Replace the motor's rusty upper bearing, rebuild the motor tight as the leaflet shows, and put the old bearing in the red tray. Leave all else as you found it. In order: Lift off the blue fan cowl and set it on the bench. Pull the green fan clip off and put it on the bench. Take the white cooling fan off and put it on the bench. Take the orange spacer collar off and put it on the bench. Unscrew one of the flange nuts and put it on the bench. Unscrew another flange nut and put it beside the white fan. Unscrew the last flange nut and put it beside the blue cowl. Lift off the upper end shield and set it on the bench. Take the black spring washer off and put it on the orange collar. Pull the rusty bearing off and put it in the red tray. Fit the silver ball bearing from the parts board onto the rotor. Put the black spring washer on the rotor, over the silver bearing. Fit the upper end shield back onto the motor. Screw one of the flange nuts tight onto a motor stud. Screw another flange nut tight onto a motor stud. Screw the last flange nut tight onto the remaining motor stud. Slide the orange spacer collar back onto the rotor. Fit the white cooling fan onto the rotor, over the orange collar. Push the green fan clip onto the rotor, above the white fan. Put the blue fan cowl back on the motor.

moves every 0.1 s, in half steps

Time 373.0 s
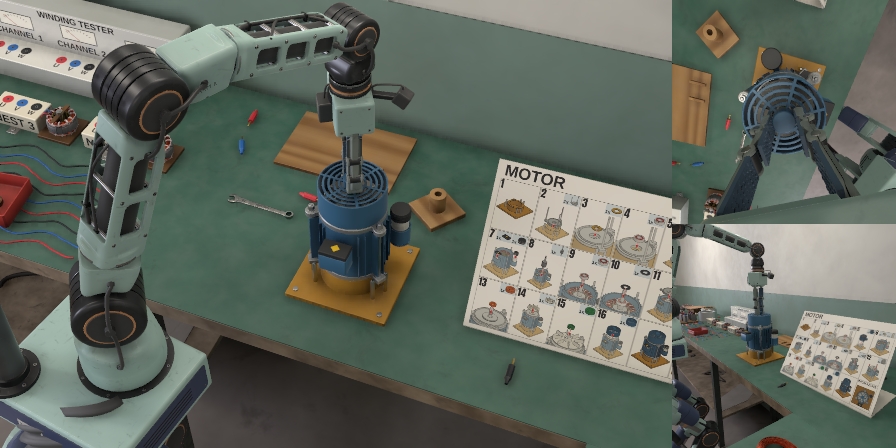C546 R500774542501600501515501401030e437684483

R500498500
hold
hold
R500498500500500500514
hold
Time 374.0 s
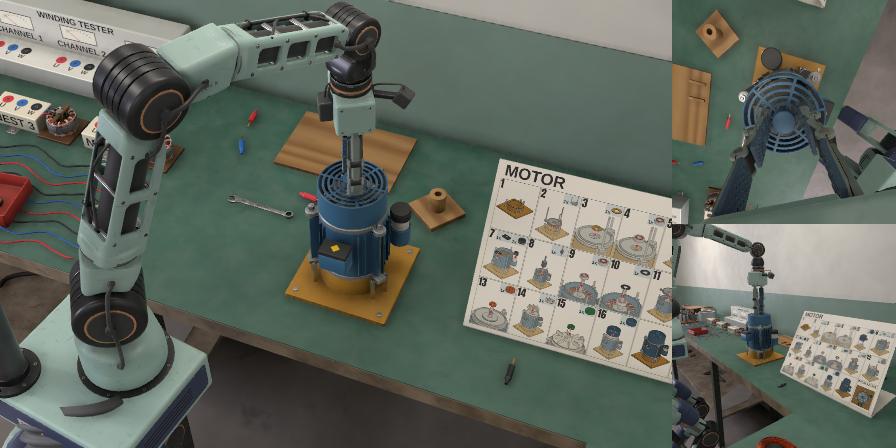C546 R500774542500600501515501401044e437684483

R500480500
R500458500
R500434500
R498418499499500502540
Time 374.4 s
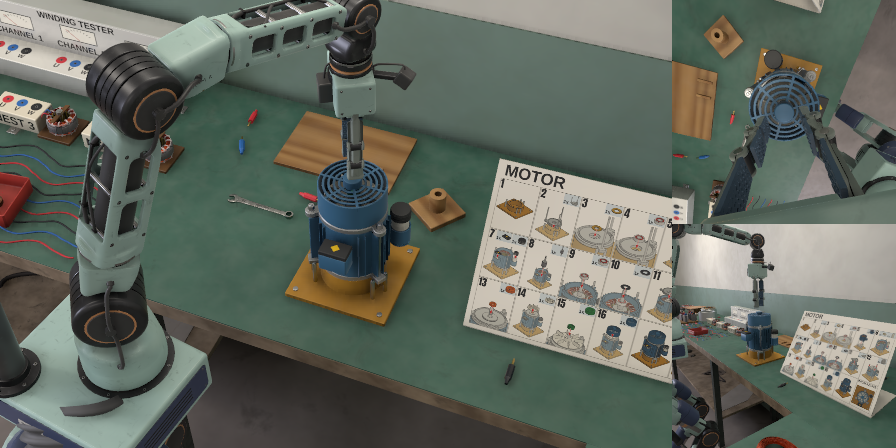C546 R500762542500600501515501401044e435683483

R500410500499500502540
R500424500500500500540
R501450498500500500540
R501474498500500500533
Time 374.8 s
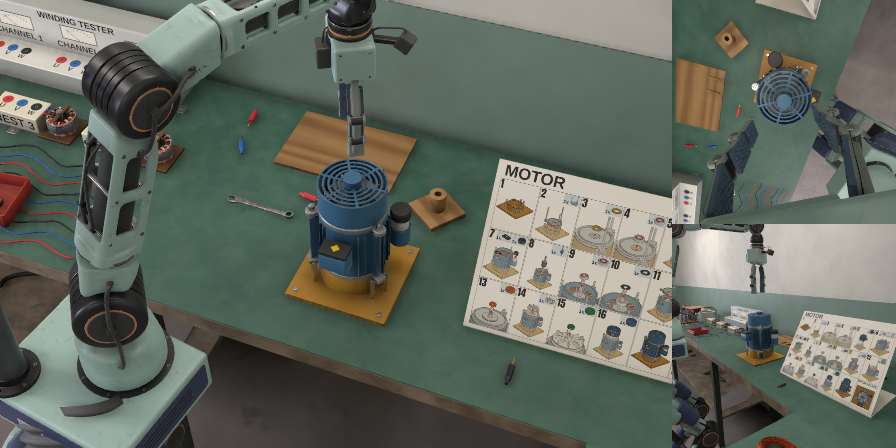C546 R500748542500600501515501401087e434683483

R502490501
hold
hold
hold
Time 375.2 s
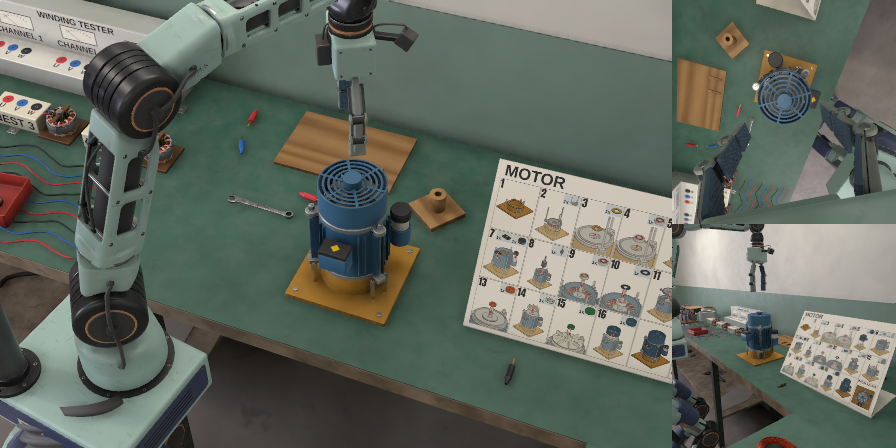C546 R500747542500600501515501401099e434683483

hold
hold
hold
hold
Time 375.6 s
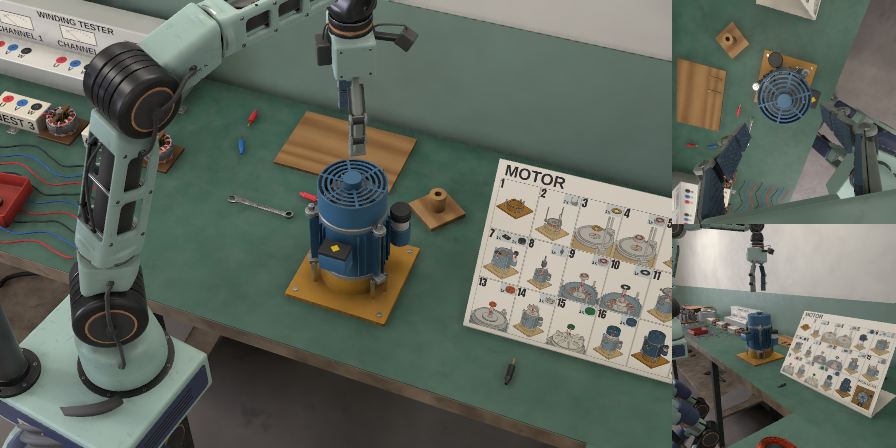C546 R500747542500600501515501401099e434683483

hold
hold
hold
hold
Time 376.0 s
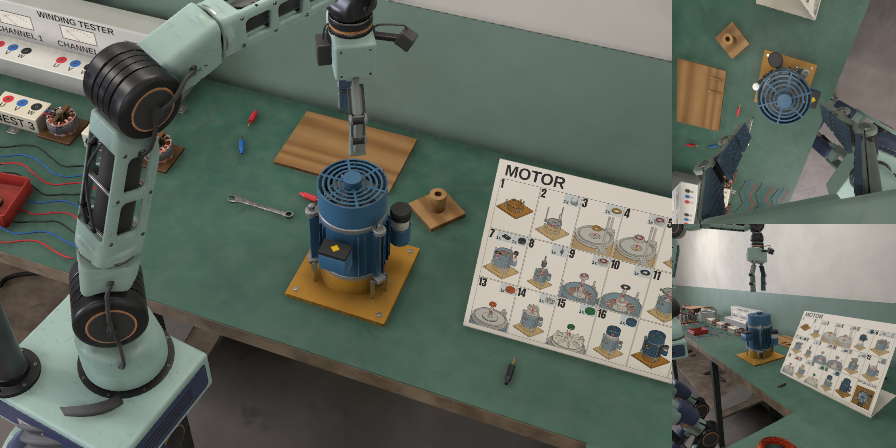C546 R500747542500600501515501401099e434683483

done
